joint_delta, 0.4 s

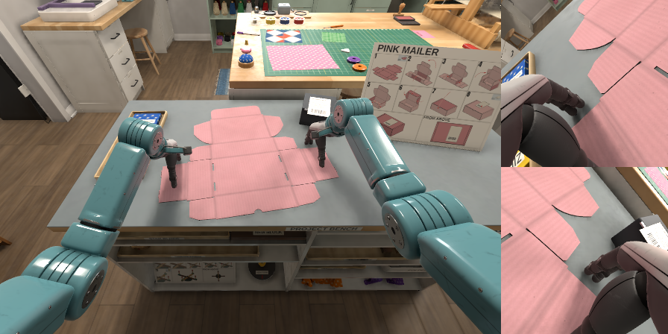R joints 60 7 -17 49 19 -67 -2, 683 -210 820, -10 -2 -99, 98 17 -10, 96, tips 15 -12 123, 21 106 124, 4 106 125. L joints 42 12 -17 83 7 -84 25, 605 228 820, -10 -2 -99, -98 -17 10, 96, tips 15 12 123, 21 -106 124, 4 -106 125. Torso joints 278. Base. Head 0 48. Camera 158 0 1331, 67 0 -74, 0 -100 0

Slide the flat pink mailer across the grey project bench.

R499498500480500516495500m500500500 L494499499490498513501500m500499500 B500500500
